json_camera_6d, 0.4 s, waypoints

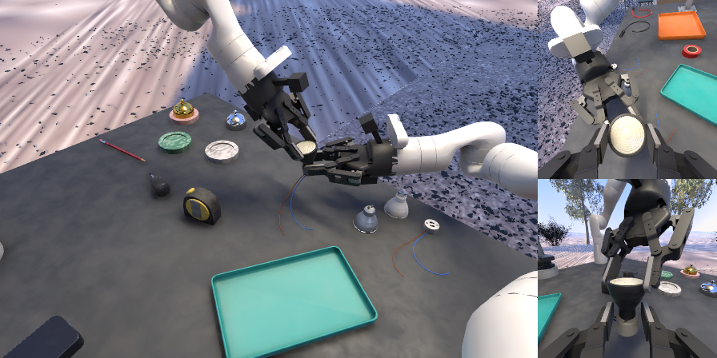R 96 -33 681, -99 7 13, 6 -64 76, 37. L 61 -72 655, 61 75 26, -54 63 -56, 48. Camera 516, 2 -77 -64
{"right": {"position": [0.096, -0.033, 0.681], "rotation": [-0.139, -0.762, -0.632, 0.057, -0.644, 0.763], "gripper": 0.037}, "left": {"position": [0.061, -0.072, 0.655], "rotation": [0.583, -0.202, -0.787, -0.542, 0.626, -0.561], "gripper": 0.048}}

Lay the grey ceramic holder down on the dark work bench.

{"right": {"position": [0.096, -0.033, 0.681], "rotation": [-0.160, -0.763, -0.627, 0.057, -0.641, 0.765], "gripper": 0.044}, "left": {"position": [0.062, -0.071, 0.655], "rotation": [0.589, -0.197, -0.784, -0.543, 0.622, -0.564], "gripper": 0.039}}
